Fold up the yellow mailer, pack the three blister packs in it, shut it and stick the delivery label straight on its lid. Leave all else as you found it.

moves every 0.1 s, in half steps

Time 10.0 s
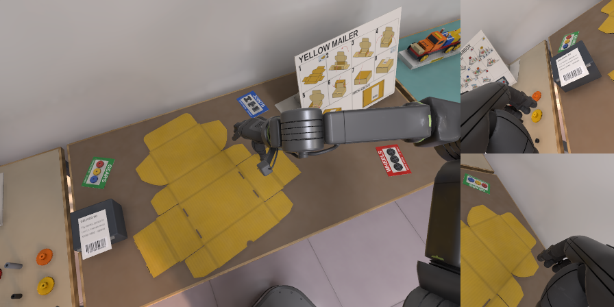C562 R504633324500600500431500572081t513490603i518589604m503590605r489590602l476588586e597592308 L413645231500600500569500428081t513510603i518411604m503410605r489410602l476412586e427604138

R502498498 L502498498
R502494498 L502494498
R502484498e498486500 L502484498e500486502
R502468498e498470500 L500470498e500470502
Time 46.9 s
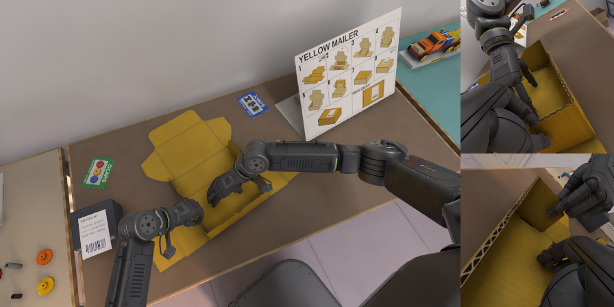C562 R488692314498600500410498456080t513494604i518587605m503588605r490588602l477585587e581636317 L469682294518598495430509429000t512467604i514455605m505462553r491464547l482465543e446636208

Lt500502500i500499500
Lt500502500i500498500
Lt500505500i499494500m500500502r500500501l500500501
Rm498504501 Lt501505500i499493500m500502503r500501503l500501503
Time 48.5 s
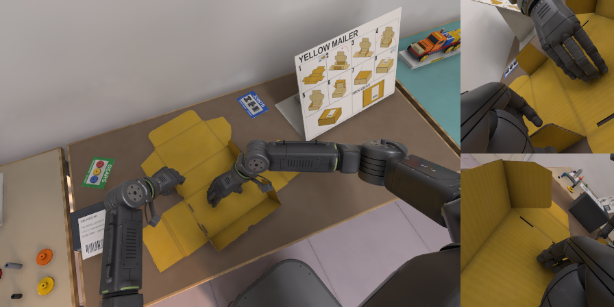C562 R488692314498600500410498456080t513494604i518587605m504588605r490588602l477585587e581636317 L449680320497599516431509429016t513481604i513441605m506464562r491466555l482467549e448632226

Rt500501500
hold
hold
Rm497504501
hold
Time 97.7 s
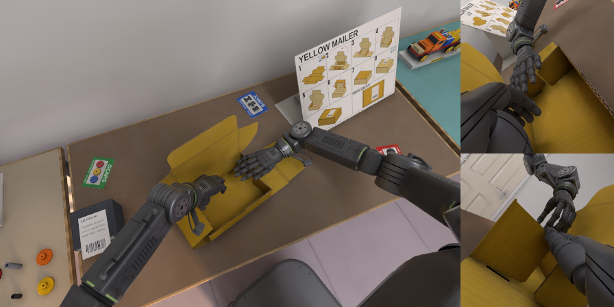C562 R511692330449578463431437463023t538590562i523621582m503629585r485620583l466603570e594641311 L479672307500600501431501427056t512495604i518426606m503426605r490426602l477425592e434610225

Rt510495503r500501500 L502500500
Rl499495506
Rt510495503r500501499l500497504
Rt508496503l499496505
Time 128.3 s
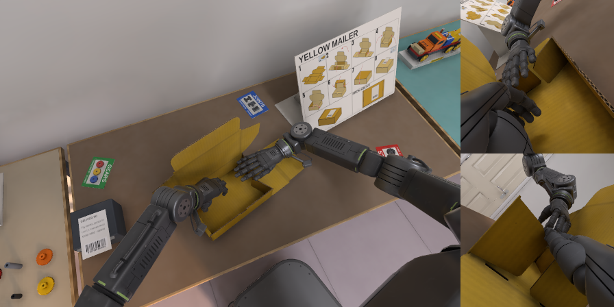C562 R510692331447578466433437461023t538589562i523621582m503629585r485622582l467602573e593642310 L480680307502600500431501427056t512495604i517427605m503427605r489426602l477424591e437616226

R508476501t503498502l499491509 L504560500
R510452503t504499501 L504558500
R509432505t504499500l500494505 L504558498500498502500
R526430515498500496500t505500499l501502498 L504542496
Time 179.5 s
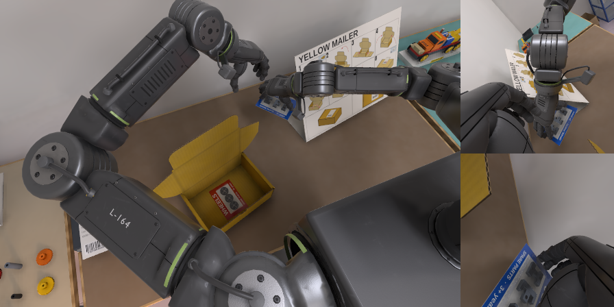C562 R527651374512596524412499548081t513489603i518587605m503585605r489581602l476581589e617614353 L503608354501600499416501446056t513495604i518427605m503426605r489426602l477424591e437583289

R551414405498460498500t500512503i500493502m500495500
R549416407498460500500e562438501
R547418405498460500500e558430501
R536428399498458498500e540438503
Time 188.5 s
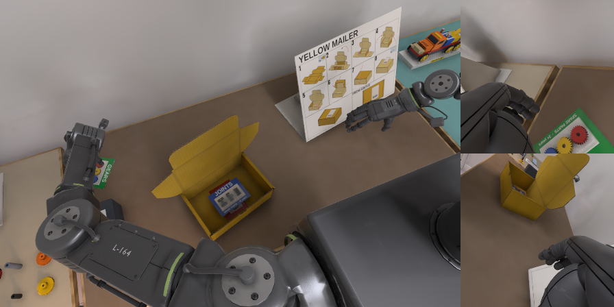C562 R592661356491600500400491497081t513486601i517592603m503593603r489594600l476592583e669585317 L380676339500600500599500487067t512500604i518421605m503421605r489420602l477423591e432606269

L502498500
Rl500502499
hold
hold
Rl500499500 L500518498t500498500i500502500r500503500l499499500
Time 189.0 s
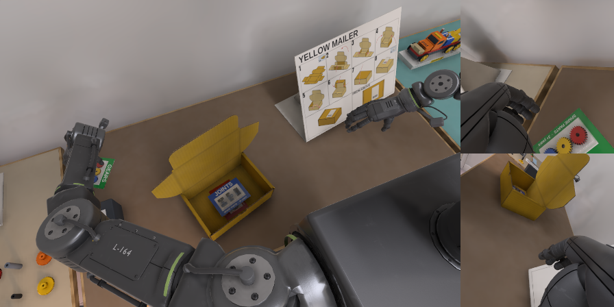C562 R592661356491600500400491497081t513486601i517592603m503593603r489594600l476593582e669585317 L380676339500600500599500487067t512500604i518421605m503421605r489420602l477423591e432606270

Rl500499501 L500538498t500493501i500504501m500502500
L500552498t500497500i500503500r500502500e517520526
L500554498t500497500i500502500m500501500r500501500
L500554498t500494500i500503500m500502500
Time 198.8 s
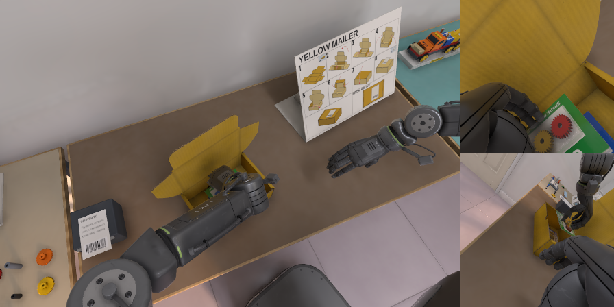C562 R574661323491600497405491471081t513486601i517592603m503593603r489594600l476592583e658585306 L490667314499600500560500420040t513489605i518436605m504436606r489436602l477441592e457592244

hold
Ri501503498
hold
L498500498
L496500498
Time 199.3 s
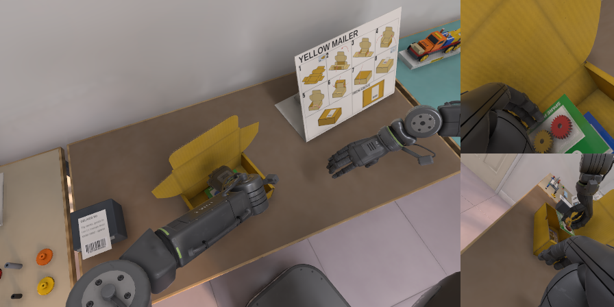C562 R574661323491600497405491471081t513486601i518591604m503593603r489594600l476592583e658585306 L490667314499600500560501420040t512489604i518437605m504436606r489436602l477441592e457592244

hold
hold
Lt501487498
L500498498
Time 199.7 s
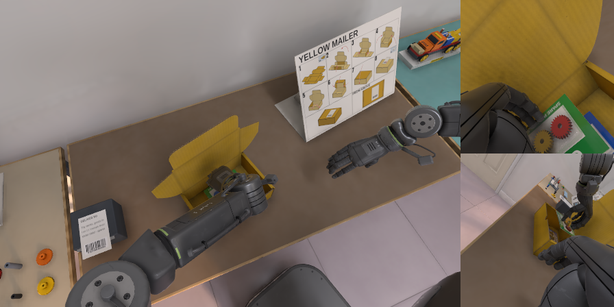C562 R574661323491600497405491471081t513486601i518591604m503593603r489594600l476592583e658585306 L490667314499600500560501420040t512489604i518436605m504436606r489436602l477441592e457592244

hold
L502514498
L504542496
L504566496
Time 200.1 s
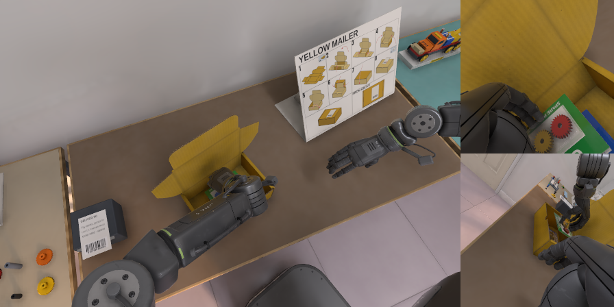C562 R574661323491600497405491471081t513486601i518591603m503593603r489594600l476592583e658585306 L490671314499600500560500420040t513489604i518436605m504436606r489436602l477441592e457594244

L504580496e519546508
L502570496
Ri500503498 L500550496
L498526496t500494500i500503500m500502500r500501500
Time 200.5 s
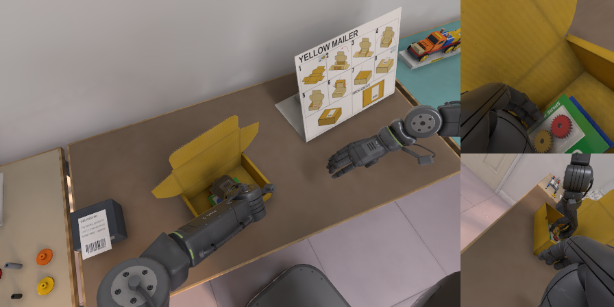C562 R574661323491600497405491471081t513486601i518591603m503593603r489594600l476592583e658585306 L490683314499600500560500420040t513489604i518436605m504436606r489436602l477441592e460601245

L500512496t499500500i500501500m500501500r500501500
Lt500501500i500499500m500499500r500499500l500499500
Lt500501500i500498500m500498500r500498500l500498500
Lt500501500i500497500m500497500r500497500l500497500
Lt500502500i500497500m500497500r500496500l500496500
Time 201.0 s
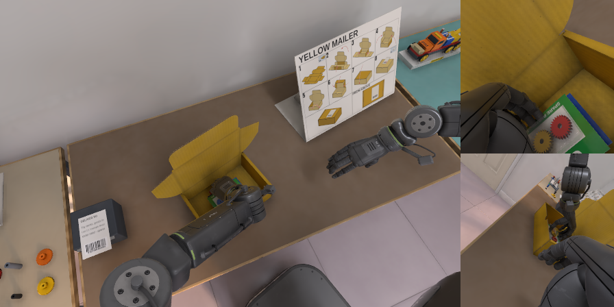C562 R574661323491600497405491471081t513486601i518591603m503593603r489594600l476592583e658585306 L490684314499600500560501420045t513491604i518434605m504434606r489434602l477439592e461603245

Lt500505500i500494500m500493500r500493500l500491500
L498498498t500503500l500490500
Lt500501500m500496499
hold
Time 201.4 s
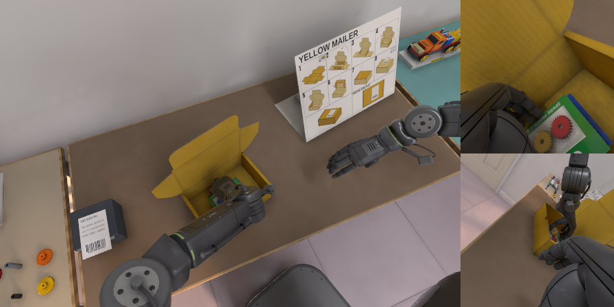C562 R574661323491600497405491471081t513486601i518591603m503593603r489594600l476592583e658585306 L490684314499600500560501420054t513494604i518428605m504428605r489427602l477428592e461603245

hold
Ll500499500
hold
Ll500499500
Ll500498500
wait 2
Rt500501501i500502499r501499500
Rt500502502i500499500m500498501r501498501l499500500
Rt500504503i500498501m500497502r500497501l500499501
Rt500503502m500497502r500497502l500497502
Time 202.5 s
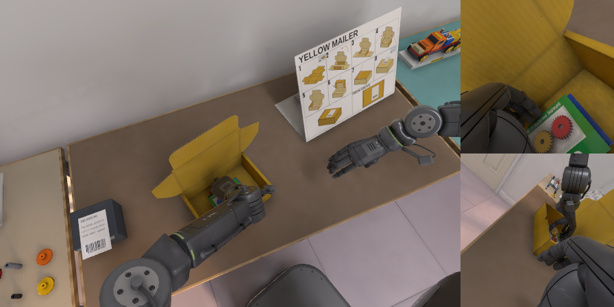C562 R574661323491600497405491471081t513487602i518588604m503592604r490593601l476591584e658585306 L490684314499600500560501420053t513494604i518428605m504428605r489427602l477425592e461603245

Rr500497501l500497502
hold
Rm500499500
hold
R478486497502508502500t500510501i500495501m500494500r500494500l501496502 L501478488
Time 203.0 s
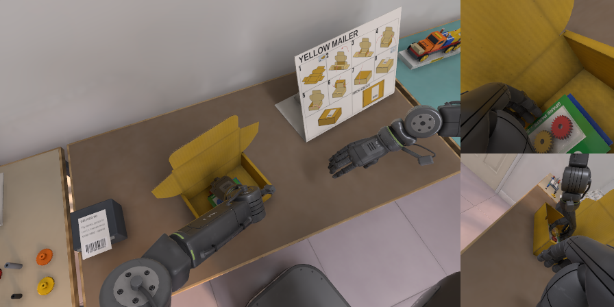C562 R574661323491600497405491471081t513489603i518589604m503590605r490590602l476588586e658585306 L490684314499600500560501420053t513494604i518428605m504428605r489427602l477425592e461603245

R442464499503520508500t500515501i500489501m500489500r500488500l501492504 L503442470
R409444500504530515500t500516501i500488501m500487500r500487500l501492504 L498418451505500493500t500495500i500505500m500505500r500505500l500505500e454452462
R393436500504536517500t500513500i500488500m500488500r500487500l500494503 L485420436512500481500l500510500e434450430
R387432499504538517500t500513500i500489500m500488500r500487500l500493503 L473438424519500472500t500495500m500505500r500505500l500504500
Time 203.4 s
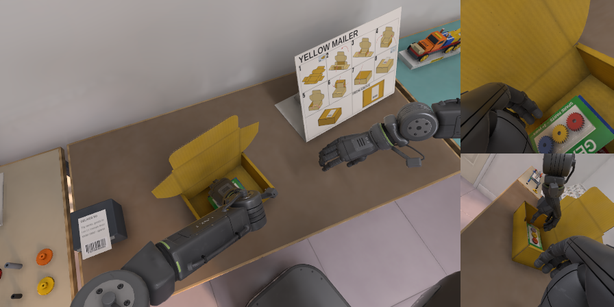C562 R561654324485599501402486486058t513506604i518576606m503577605r490576602l477580590e656586309 L490672308503600503560501420047t513491605i518432605m504431605r489431602l477430592e453596239

R387432499504540519500t500512500i500489500m500488500r500488500l500490502 L461460417524500467500t500495500i500505500m500505500r500505500l500503500
R387430499506538519500t500506500i500489500m500488500r500489500l500489501 L454478412524500465500t500496500i500505500m500505500r500505500l500502500
R387432499506538519500t500504500i500495500m500495500r500495500l500488500 L452492410524500465500t500496500
R387432499506540519500t500502500i500495500m500495500r500496500l500497500 L454500408526500465500t500498500i500501500m499500500e464512341
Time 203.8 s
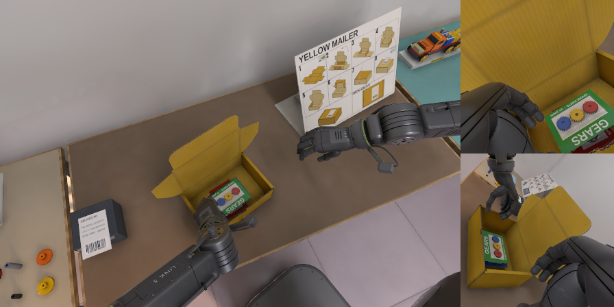C562 R541642324477597508403476508035t513516604i518563606m503563605r490563602l477567592e647591316 L483667294524596518560500420037t513486605i518437605m504436605r489436602l477434592e441595214

R387432501506540521500i500498500m501500500l500496500 L457506406526500467500t500493499i500504499m500501500e480510343
R387430501506540521500t500507499i500495499m500498500 L467508422521500472500t500499500i500501500
R387430501506540519500t500499500i500498500m500499500 L481506452t500495500i500503500m500502500
R387432501504540519500t500504500i500497500m500498500 Lt500502500i500498500m500501500
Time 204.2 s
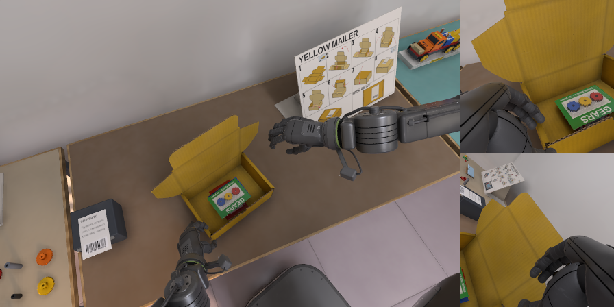C562 R521630325469594517411465530028t513520604i517560605m504562605r490561602l477563592e629598325 L478668280539587530560501420032t513483604i518439605m504437605r489437602l477435592e439597191

R387434503504540519500t500498500i500501500m500499500
R389434505506540519500t500499500e348522525 L502500500
R389436505506540517500
R388444513506538517500
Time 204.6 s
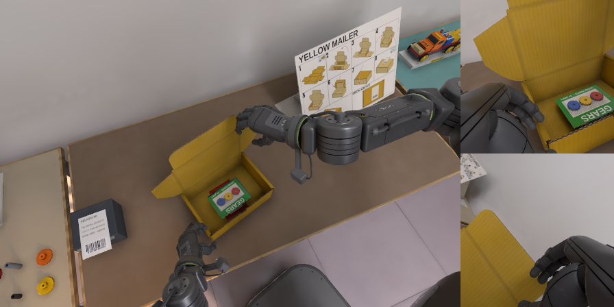C562 R500619326464590527425456549030t513518604i518560605m504561605r490561602l477563592e603603330 L477668280539587530560500420034t513484604i518437605m504438605r489437602l477435592e439597191

R390460531505532513500
R413476536503522508500
R451490526
R484496512502504502500
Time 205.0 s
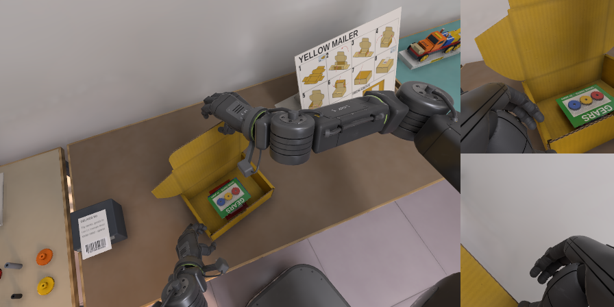C562 R484613332464587533436451559030t513518604i518560605m504561605r490561602l477563592e585604329 L477668280540587530560500420034t513484604i518437605m504438605r489437602l477435592e439597190

L504498498
hold
R502500498
hold
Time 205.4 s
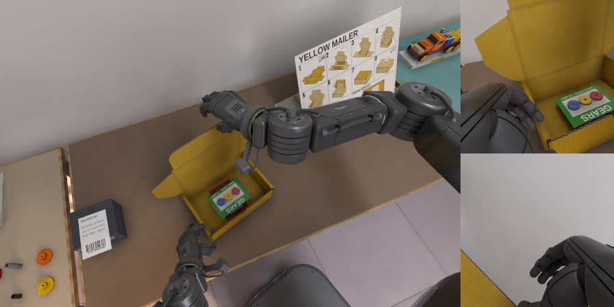C562 R484613332463587534437450559030t513518604i518560605m504561605r490561602l477563592e585604329 L477668280539587530560500420034t513484604i518437605m504438605r489437602l477435592e439597190

hold
L504500500
hold
hold
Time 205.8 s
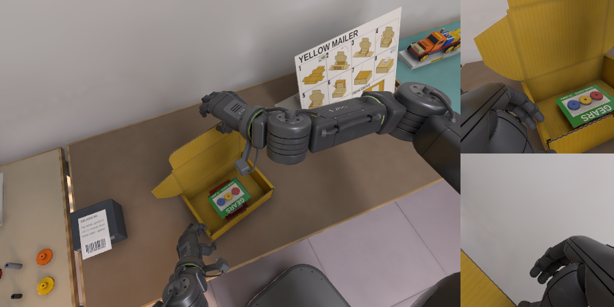C562 R483613332464587534436450559030t513518604i518560605m504561605r490561602l477563592e585604329 L477668280540587530560500420034t513484604i518437605m504438605r489437602l477435592e439597191

hold
R502514500t500502500i500498500m500498500r500498500l500497500 L502508500
R502528500t500504500i500496500m500495500r500495500l500495500 L504520500
R502538500t500504500i500496500e506514497 L504528500
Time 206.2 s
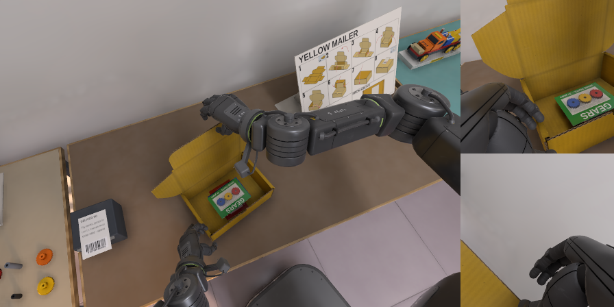C562 R483616332464587534436450559025t513520604i518558605m504558605r490558602l477560592e585605328 L478670280540587530560500420034t513484604i518437605m504438605r489437602l477435592e439598191

R500540500t500504500i500496500m500495500r500495500l500495500 L504528500
R500540500t500504500i500496500
R502538498t500502500i500499500m500499500 L502510498
R502526498t500507498i500497499m500498499 Lm499499501
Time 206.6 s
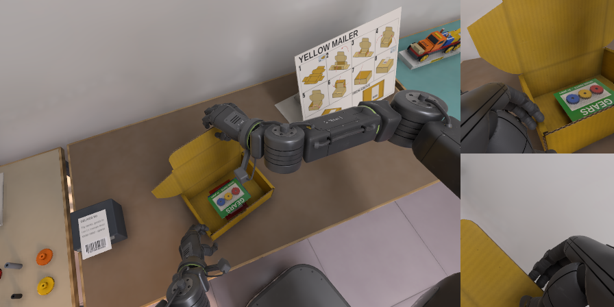C562 R483623332463587534436450559018t513524604i517555605m504555605r490554602l477556592e586608328 L478673280539587531560501420034t513484604i518437605m504438605r489437602l477435592e440600192

Rt500499500i500501500m499500500
Rt500503500i500498500m500499500
Rt500498501i500500501r500498500l500498500 Li499500501
Rt500502500i500496500m500496500r500496500l500495500
Rt500503500i500496500m500496500r500495500l500495500 Li498500501
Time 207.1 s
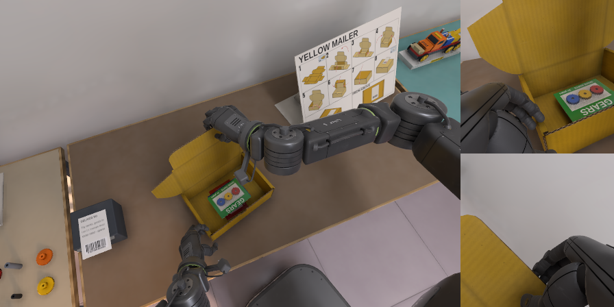C562 R483624332463587534436450559014t513526604i517553605m503553605r490553602l477554592e586609327 L478673280539587531560501420034t513484604i518438605m503438605r489437602l477435592e440601192

Ri500495500m500496500r500495500l500495500
Rt500503500i500495500m500495500r500495500l500495500
Rt500503500i500495500r500495500l500495500
Rt500503500i500495500m500495500r500495500l500495500
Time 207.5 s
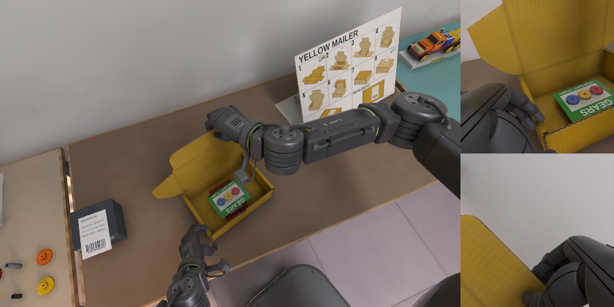C562 R483624332463587534436450559005t513530604i518547605m503547605r490547602l477548592e586609327 L478673281539587531560501420034t513484604i518438605m503438605r489437602l477435592e440601192

Rt500503500m500495500r500496500l500496500 Li499499500
Rt500499500i500498499m500497500r500496500l500497500
Rt500504498i500496498m500501499r500497500l500497500
Rt501509497i500494498m500501499
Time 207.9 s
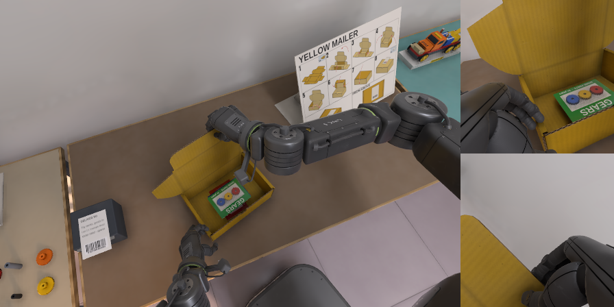C562 R483624332464587534436450559003t513530604i518545605m503544605r490542602l476543592e586609327 L478673281539587531560501420034t513484604i518438605m503438605r489437602l477435592e440601192

Ri500496498
R502500498502500502500
R509502491511500511500l501499499
R516504482522500523500t500508498i499496499
R521506476529500532500r500498499l501498499
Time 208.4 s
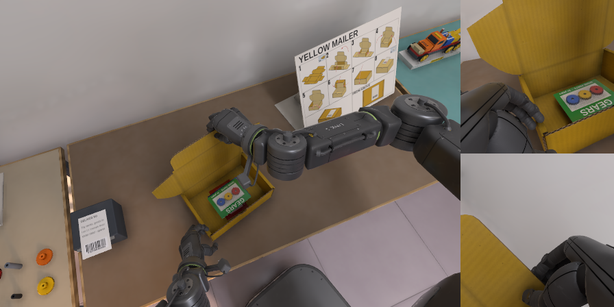C562 R484625331459583539439444556001t513531604i518546605m503545604r490542602l476544592e588612327 L478673281539587531560501420034t513484604i518438605m503437605r489437602l477435592e440601192

R521506474532500536500e532544484
R519508478532500536500
R518510480532500536500
R516514482530500534500
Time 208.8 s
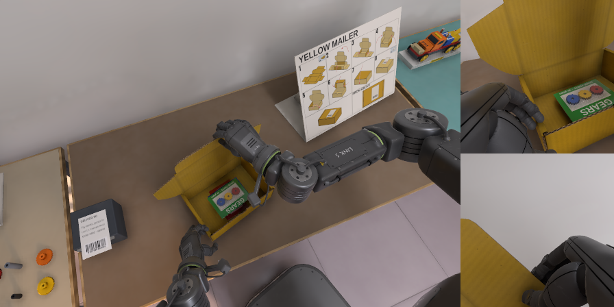C562 R487625327443563553453423543003t513530604i517546606m503545604r489541602l476544592e593619324 L478673280539587531560501420034t513484604i518437605m503437605r489437602l477435592e440601192

R516518482532500534500
R516522482532500536500
R516528482530500536500e517558460
R516542482526500533500e513558457
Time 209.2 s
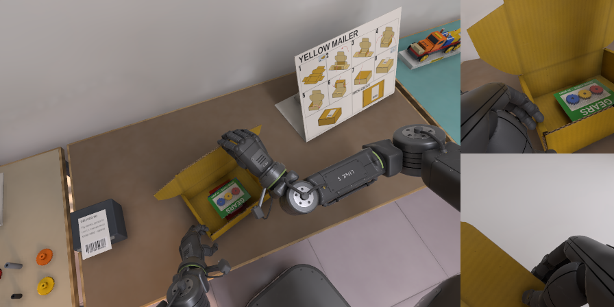C562 R489626324433539562471408526003t513530604i517547606m503545604r489542602l476546593e597627319 L478673280539587531560501420034t513484604i518437605m503437605r489437602l477435592e440601192

R516556482525500529500e512558453
R514566487520500522500e506554450
R507568491516500518500e502552450
R500568500512500516500i500494498m500497499r501495498l501497499e493544455
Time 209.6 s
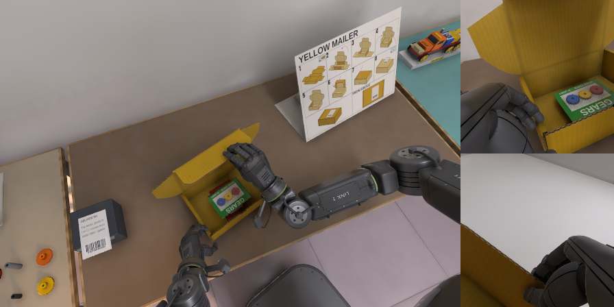C562 R491635321428521566484402513000t513533604i517545605m503545605r489543603l477543592e599637310 L478673280539587531560501420034t513484604i518437605m503438605r489437602l477435592e440601192

R495564507509500513500e484532464 Li498499501
R495544509
R497524506502500502500i500497499r501495498
R500510502500500500500
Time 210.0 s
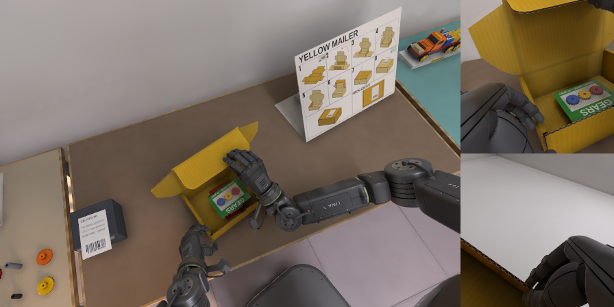C562 R491643322427513567490401509001t512530605i518544605m503545605r489544603l477542591e597641306 L478673280539587531560501420034t513484604i517438606m503437605r489437602l477435592e440600192

Li499499500m501500500
hold
hold
Le502508498
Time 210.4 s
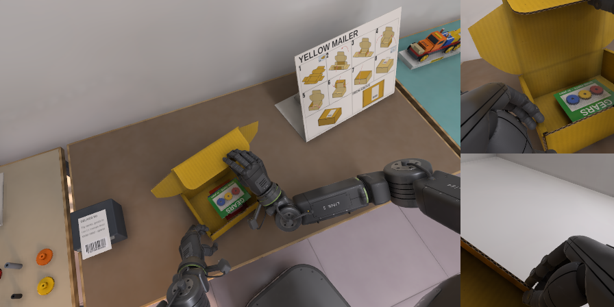C562 R491643322427513567490401508002t512530605i518544605m503545605r489544603l477541591e596641306 L478673280539587531560501420034t513484604i518438606m503437605r489437602l477435592e440600192

Li499499500e507524489
Le511536475
Le516546470
Le520548468
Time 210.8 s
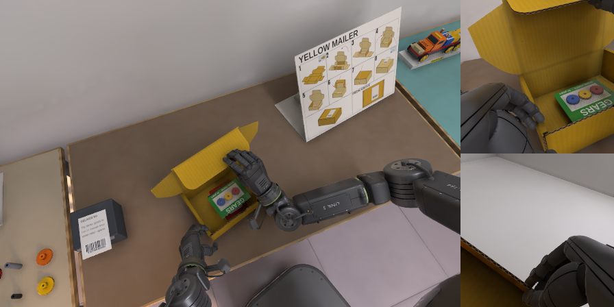C562 R491643322427513567490401508002t512530605i518544605m503545605r489544603l477541591e596641306 L478673281539587531560501420034t513484604i518438605m503438605r489437602l477435592e441605188

Rt502509497i500498500r502494497l500501500 Le522548468
Le524548471
Le519538478
hold
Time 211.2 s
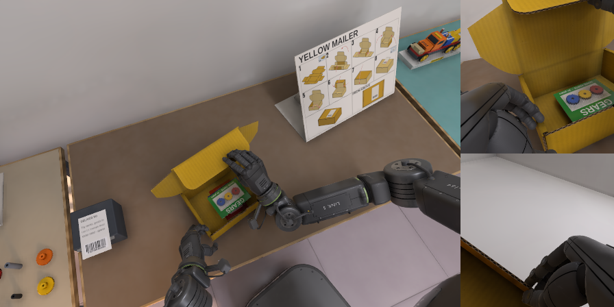C562 R491643322427513567490401508002t513531604i518544606m503546605r490544603l477542591e596641306 L478673280539587531560501420034t513484604i518438605m503437605r489437602l477435592e445613183

hold
Lm500500501
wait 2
Rt501505498i500499499m500498499r500497499
Rt500501500i500499500m500499500r500499500
Rt500499500i500501500m500501500r500501500l500501500 Lm501499500
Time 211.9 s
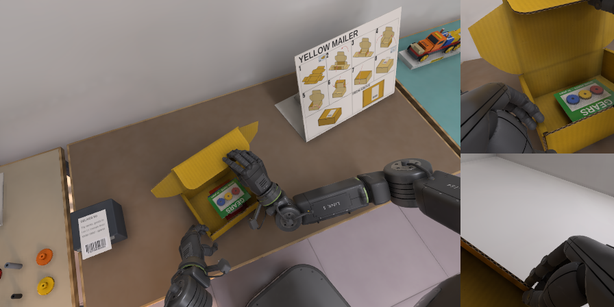C562 R491643322427513567490401508003t512530605i518545606m503546605r489545603l477542591e596641306 L478673280539587531560501420034t513484604i518438605m503438606r489437602l477435592e445614182

R500504502t500498500i500502500m500502500r500502500l500502500
Rt500498500i500502500m500503500r500502500l500503500 Li499498500
Rt500497500i500503500m500503500r500502500l500504500
Rt500494500i500510499m500507500r500508499l499508500 Li498498500
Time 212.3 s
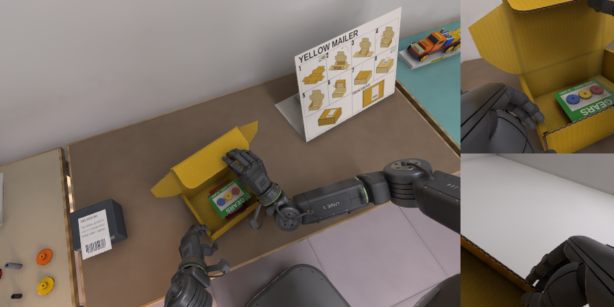C562 R491644322427513567490401509009t512527605i518549606m503550605r489549604l478546591e597641306 L478673280539587531560501420034t513484604i518437605m504438605r489437602l477435592e445614182

Rt500496500i500510499m500507500r500508499l498510500 Lm500499500
Ri499509498m501507500r501507499l499509500
Ri499503499r501505498
R516496488t500496500i500502500m501506499r501507498l501507500e515508492
